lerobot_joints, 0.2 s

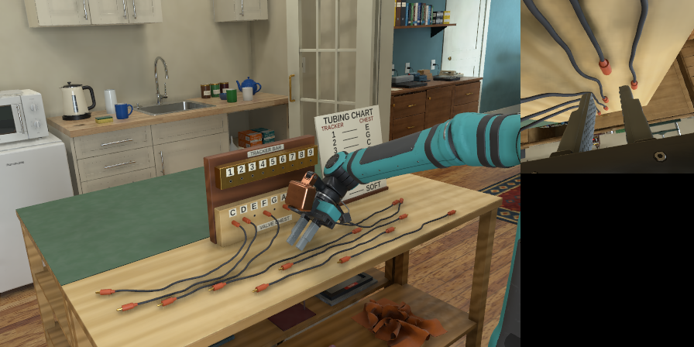R joints 67 -8 121 49 78 -111, 393 -370 61, 66 35 -67, -47 89 0, 26. Base. Camera 610 638 568, -13 -95 -30, -99 14 -4
{"j1.pos": 67.4, "j2.pos": -8.2, "j3.pos": 121.3, "j4.pos": 49.1, "j5.pos": 78.4, "j6.pos": -110.7, "grip.pos": 24, "forward.pos": 0.0, "left.pos": 0.0, "turn_left.pos": 0.0}

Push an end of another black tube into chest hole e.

{"j1.pos": 64.9, "j2.pos": -7.2, "j3.pos": 123.5, "j4.pos": 50.2, "j5.pos": 75.0, "j6.pos": -112.6, "grip.pos": 24, "forward.pos": 0.0, "left.pos": 0.1, "turn_left.pos": 0.0}
